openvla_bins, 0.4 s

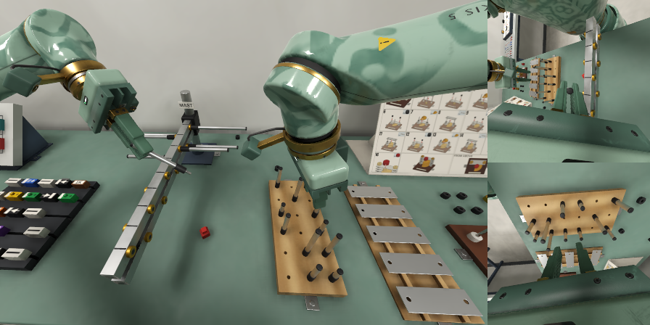R 131 57 329, 30 68 66, -13 -66 74, 28. L -181 -23 317, 57 81 13, -69 38 62, 9. Base. Head 17 43. Camera 430, 0 -73 -68

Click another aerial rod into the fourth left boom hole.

133 164 114 139 161 90 65 87 119 147 144 180 100 0 128 128 128 128 128
